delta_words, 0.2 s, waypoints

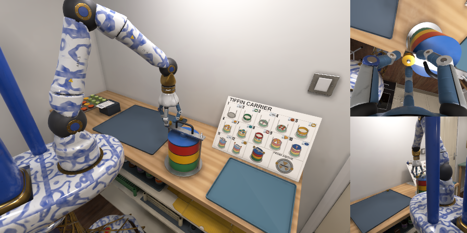R -30 428 709, -1 100 0, 74 1 -67, 38, tips 0 -27 147, 23 13 146, -23 14 146. Base. Camera 648, 0 50 87, 100 0 0

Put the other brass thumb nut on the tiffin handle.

R up 7 close 1t500501500i500499500m500500500
